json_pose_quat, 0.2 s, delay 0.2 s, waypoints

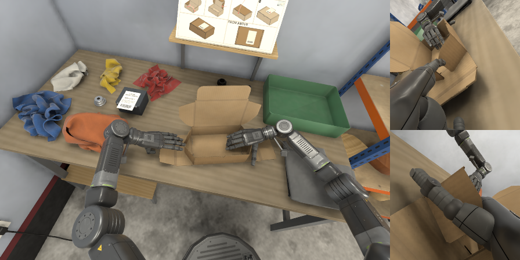R 576 -89 -9, 17 50 -85, -19 86 47, 32, tips 115 53 52, 22 106 124, 3 95 125, -13 87 121, -29 103 103. L 580 261 13, 4 -21 -98, 7 97 -21, 96, tips 16 -17 107, 26 -141 99, 5 -153 102, -18 -145 98, -38 -123 86. Base. Camera 211 214 734, 54 -14 -83, -16 -99 6
{"right": {"position": [0.576, -0.089, -0.009], "rotation": [0.107, -0.070, 0.959, 0.254], "gripper": 0.032, "thumb": [0.115, 0.053, 0.052], "index": [0.022, 0.106, 0.124], "middle": [0.003, 0.095, 0.125], "ring": [-0.013, 0.087, 0.121], "little": [-0.029, 0.103, 0.103]}, "left": {"position": [0.580, 0.261, 0.013], "rotation": [0.022, 0.033, 0.993, -0.107], "gripper": 0.096, "thumb": [0.016, -0.017, 0.107], "index": [0.026, -0.141, 0.099], "middle": [0.005, -0.153, 0.102], "ring": [-0.018, -0.145, 0.098], "little": [-0.038, -0.123, 0.086]}, "base": [0.000, 0.000, 0.000]}

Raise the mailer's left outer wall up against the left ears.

{"right": {"position": [0.572, -0.088, -0.022], "rotation": [0.093, -0.066, 0.959, 0.260], "gripper": 0.031, "thumb": [0.115, 0.054, 0.051], "index": [0.022, 0.108, 0.123], "middle": [0.003, 0.095, 0.124], "little": [-0.028, 0.104, 0.103]}, "left": {"position": [0.580, 0.244, 0.007], "rotation": [0.022, 0.032, 0.991, -0.125], "ring": [-0.018, -0.145, 0.097], "little": [-0.038, -0.123, 0.085]}, "base": [0.001, 0.000, 0.000]}
